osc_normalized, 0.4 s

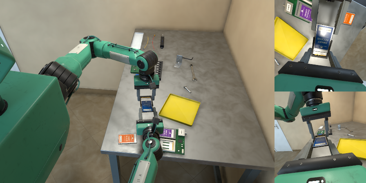R 377 398 118, -27 96 -2, 96 27 0, 53. L 356 476 124, 0 -2 -100, -96 -27 0, 59. Camera 484 -271 828, -17 73 -66, 98 22 -1

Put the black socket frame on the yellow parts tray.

[-0.029, 0.100, -0.003, 0.000, 0.000, 0.000, 0.22, 0.000, 0.000, 0.000, 0.000, 0.000, 0.000, 0.11]
